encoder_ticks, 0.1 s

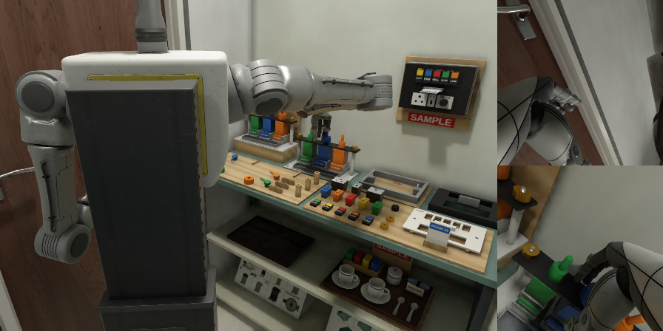R joints 45 76 -61 96 44 -62 82, 679 -543 155, 0 0 -100, 80 -60 -1, 58, tips 13 15 134, 26 86 136, 8 92 136, -11 43 71. L joints -6 8 -18 136 -129 -96 -123, 206 317 441, -28 33 90, 0 -94 35, 104, tips 9 10 133, 25 -112 135, 6 -113 135, -11 -113 131. Torso joints 799. Base. Camera -701 -161 612, 92 -5 -39, -6 -100 0
2565,2910,1350,3135,2547,1343,2980,58,13,15,134,26,86,136,8,92,136,-11,43,71,1982,2144,1840,3600,583,957,645,104,9,10,133,25,-112,135,6,-113,135,-11,-113,131,799,0,0,2048

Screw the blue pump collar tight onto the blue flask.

2558,2917,1355,3103,2561,1373,2951,54,13,19,134,25,84,136,7,89,135,-11,43,71,1981,2145,1841,3600,584,956,646,104,9,10,133,25,-112,135,6,-113,135,-11,-113,131,799,0,0,2048
